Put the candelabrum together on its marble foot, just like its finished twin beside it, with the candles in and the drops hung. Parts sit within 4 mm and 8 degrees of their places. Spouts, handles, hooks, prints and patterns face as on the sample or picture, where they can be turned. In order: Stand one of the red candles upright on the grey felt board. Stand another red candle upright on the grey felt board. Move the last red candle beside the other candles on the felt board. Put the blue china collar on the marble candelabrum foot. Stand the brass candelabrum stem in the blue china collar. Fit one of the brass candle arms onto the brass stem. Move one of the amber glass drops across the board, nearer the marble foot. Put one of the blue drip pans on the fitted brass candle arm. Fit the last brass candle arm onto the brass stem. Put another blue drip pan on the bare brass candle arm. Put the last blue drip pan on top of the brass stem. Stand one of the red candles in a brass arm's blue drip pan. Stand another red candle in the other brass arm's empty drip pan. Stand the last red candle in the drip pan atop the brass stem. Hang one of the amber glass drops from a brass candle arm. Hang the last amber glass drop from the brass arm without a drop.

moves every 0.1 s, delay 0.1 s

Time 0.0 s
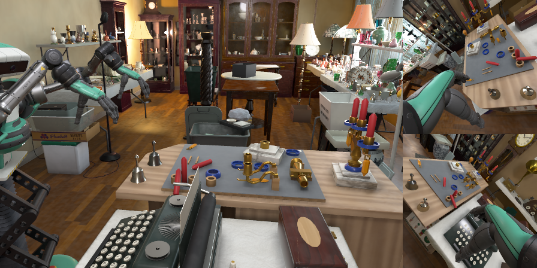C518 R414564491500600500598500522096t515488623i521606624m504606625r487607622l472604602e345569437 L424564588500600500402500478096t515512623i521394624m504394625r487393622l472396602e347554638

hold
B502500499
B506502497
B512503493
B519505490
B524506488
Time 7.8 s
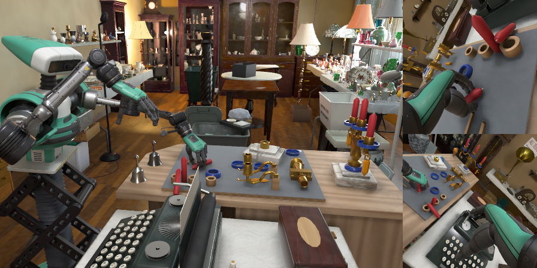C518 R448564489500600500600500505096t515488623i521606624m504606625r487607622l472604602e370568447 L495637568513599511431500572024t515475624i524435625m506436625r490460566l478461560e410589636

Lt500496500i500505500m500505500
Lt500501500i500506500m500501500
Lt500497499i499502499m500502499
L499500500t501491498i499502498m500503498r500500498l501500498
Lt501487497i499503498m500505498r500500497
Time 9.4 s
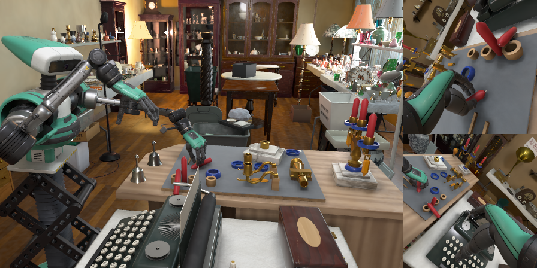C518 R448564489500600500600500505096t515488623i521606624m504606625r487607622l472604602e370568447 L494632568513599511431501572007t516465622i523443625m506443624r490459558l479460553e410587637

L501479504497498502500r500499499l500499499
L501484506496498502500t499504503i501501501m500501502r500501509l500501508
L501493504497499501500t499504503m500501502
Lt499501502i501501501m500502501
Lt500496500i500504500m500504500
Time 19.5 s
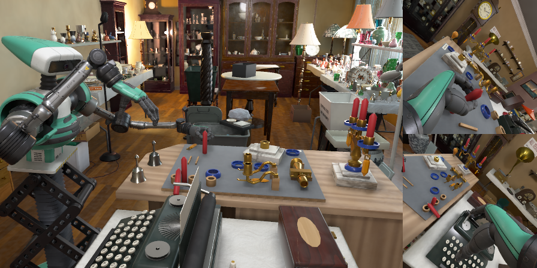C518 R448564489500600500600500505096t515488623i521606624m504606625r487607622l472604602e370568447 L504619609514508401401496486017t515472625i525440627m506439625r490457556l478458551e389616658

L499503499502500500500
L500503500
L500504500
L500504500
L500503500
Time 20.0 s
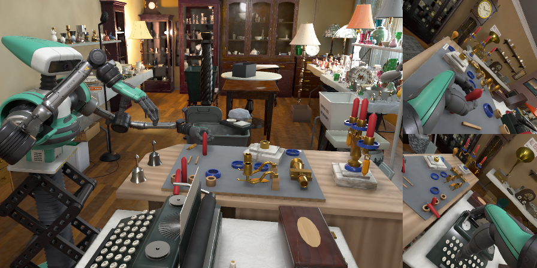C518 R448564489500600500600500505096t515488623i521606624m504606625r487607622l472604602e370568447 L504621608514511402401497486017t515472625i525440627m506439625r490457556l478458551e389616658

L500499500
hold
L500500500
hold
hold
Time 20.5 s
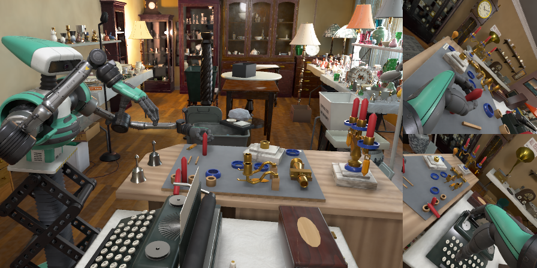C518 R448564489500600500600500505096t515488623i521606624m504606625r487607622l472604602e370568447 L504621608514511402401498486017t516472625i525440627m506439625r490457556l478458551e389616658

hold
Lt502487496i498509497m500504498
Lt501495499i499503499m500501499
Lt500501500i500499500m500499500
Lt500501500i500499500m500499500
Lt500502500i500498500m500498500
Lt500502500i500498500m500497500
Lt500505500i499494499m500495500r500501501l500501501
Lt500509500i499487499m500490501r500500503l501502504
Lt500506500m500491500r500501504
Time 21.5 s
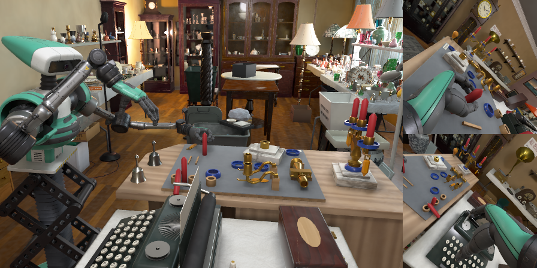C518 R448564489500600500600500505096t515488623i521606624m504606625r487607622l472604602e370568447 L504621608514511402401497486029t516477625i524434626m506433625r490458557l478459551e389616658

Lt500502500r501503504l501502505
Li500499500r500502505l500500503
Lr500500504l500500503
Lr500499503
Lr500500502l501501502
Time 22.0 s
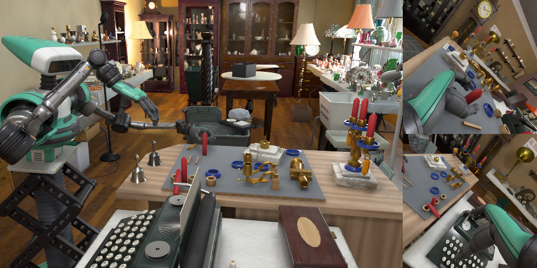C518 R448564489500600500600500505096t515488623i521606624m504606625r487607622l472604602e370568447 L504621608514511402401497486041t515481625i524426626m506425625r490459564l478460558e389616658

Lr500500502l501500501
Ll501500501
Lr500500501l500500501
hold
Rr500499500
Ri501500500m501500500r500480501l501492504
Ri502500500m502500500r501448487l503463506
Ri502500500r502438457l507439486
Rr502461448l506448460
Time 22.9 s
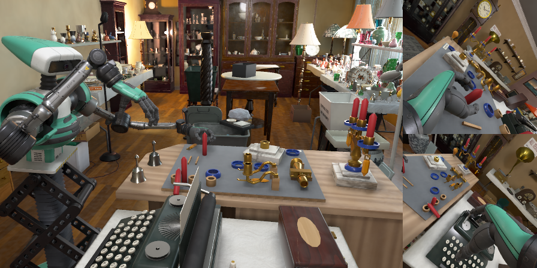C518 R448564489500600500600500505096t515488623i522605624m505606625r488580621l473590608e370568447 L504621608514511402401498486041t515481625i524426626m506425625r490460566l478461560e389616658

Rr502488463l504476456
Rr501499488l500497472
Rr500500498l500500492
R501501501t500502501i500494501m500497500r500500497l500501496 L500498501
R505510505502501500500t500508501i500489501m500492500 L499491505
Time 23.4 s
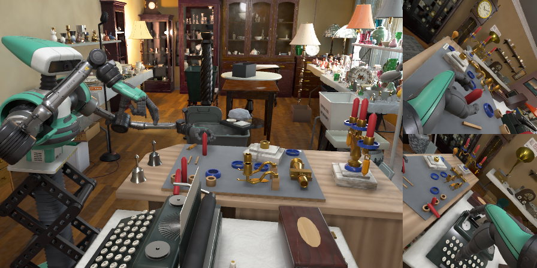C518 R448564489500600500600500505096t515488623i523606624m506606625r490540569l479538562e370568447 L504621608514511402401498486041t515481625i524426626m506425625r490460566l478461560e389616658

R510520509505501500500t500511501i500486500m500488500 L498483509
R515530513507501500500t500513501i501488500m500488500 L498480511
R518536517508502500500t500512500i501488500m500488500 L498480511
R520540518508503500500t500512500i500487500m501488500 L497479511501500499500
R521540519509502500500t500511500i500489500m501488500 L495478512503501499500
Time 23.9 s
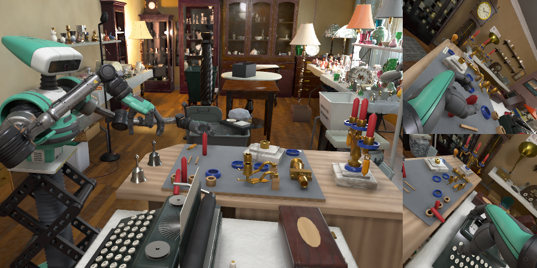C518 R454577495500600509600500502070t515503625i524586625m506590625r490540566l478539559e370572447 L503613613514511402401497486041t515481625i524426626m506425625r490460566l478461560e388614662

R521540519509502500500t500511500i500495500m500489500 L489479512509502498500
R520540519509502499500t500503500i500497500m500495500 L483482510514502496500
R520540519509502499500t500503500i500499500m500496500 L479485509517502495500
R520540518509503500500t500499500m500499500 L478485509518503496500
R520539518509503500500t500505499i500497499m500497499r500500499e510511506 L478485509518503496500e486478525
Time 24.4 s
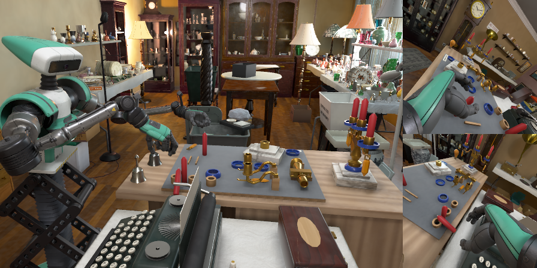C518 R466599505501597525600500499046t515515625i524575625m506577625r490540566l478539559e373578449 L496604619513529405401505488041t515481625i524426626m506425625r490460566l478461560e383607673

R519538518508502499500t500502500i500499500m500499500 L478485508518503495500
R514534516506502499500t500503500i500499500m500498500 L478485508519503495500
R508530514t499500500i500502500m500501500 L477485508519503496500
R504522511i500501500m500501500 L477485508518503496500
R502515507501500500500r500500501 L478485508518503495500
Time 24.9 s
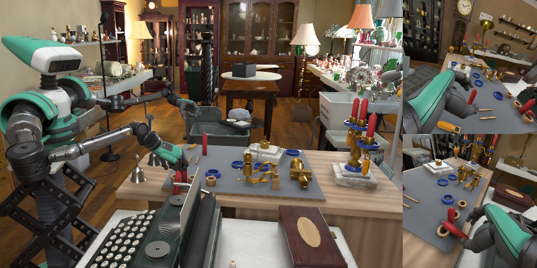C518 R474618515501593537600500495041t515519624i524574625m506574625r490540566l478539559e378585452 L484597624512560421401516497040t515481625i524426626m506425625r490460566l478461560e376596685

R500508504 L478486507519503495500
L478486507519503496500
L477486507518503496500
L477486507518503496500
L478486506518503496500
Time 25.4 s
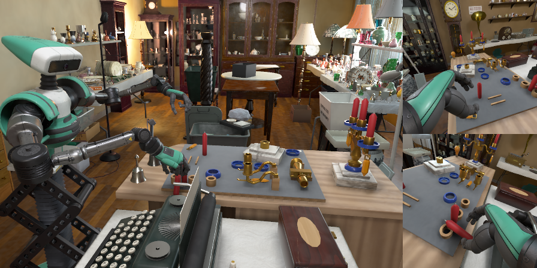C518 R475623517501593538600501495042t515518624i524575625m506575625r490540566l478539559e379586453 L472591629516582445403524508040t515481625i524426626m506425625r490460566l478461560e369587692

L478487506518503496500
L478487507519503496500
L478487507518503496500
L480489505516502496500
L483490505514502496500
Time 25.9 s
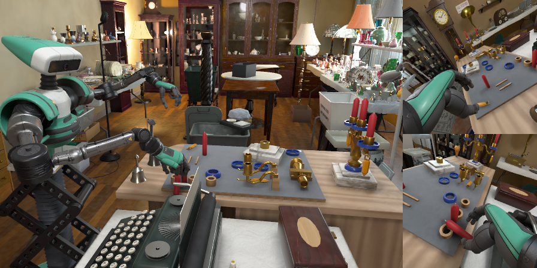C518 R475623517501593538600501495042t515518624i524575625m506575625r490540566l478539559e379586453 L460584634521595476406526522040t515481625i524426626m506425625r490460566l478461560e363580695

L487493504510502498500
L491495502507501499500
L496497501
hold
L500500500
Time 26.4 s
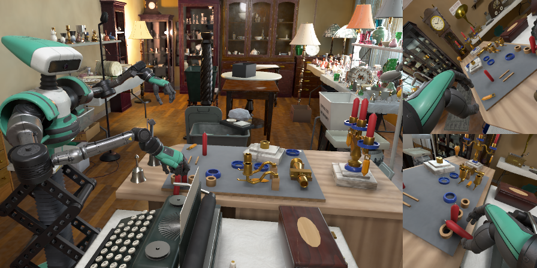C518 R475623517501593538600501495042t515518624i524575625m506575625r490540566l478539559e379586453 L454581636525597492408526529040t515481625i524426626m506425625r490460566l478461560e360578696

hold
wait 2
R502506501499500499500
R503512503
R502514505
R502514505500501499500
